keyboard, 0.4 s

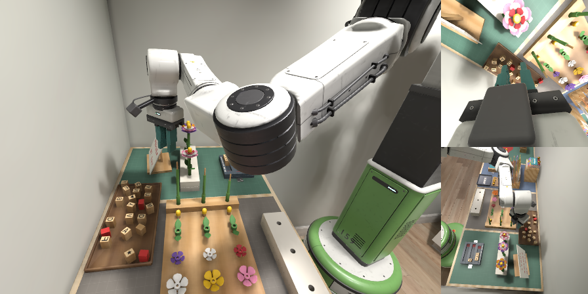R -135 310 530, 0 100 0, 86 0 -50, 26. Base. Camera 508, 4 49 87, 100 -8 0

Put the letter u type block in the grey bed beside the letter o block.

> a48 f84 s24 q27
